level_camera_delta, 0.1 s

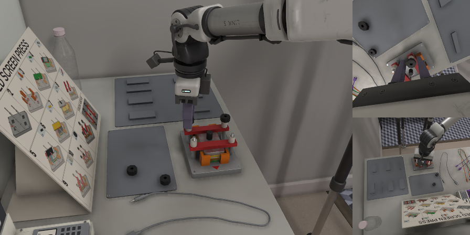R 29 433 621, 0 100 0, 16 0 99, 30. Base. Camera 1268, 0 57 82, 100 0 0

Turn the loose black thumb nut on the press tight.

R500500500500447500500 B500500500
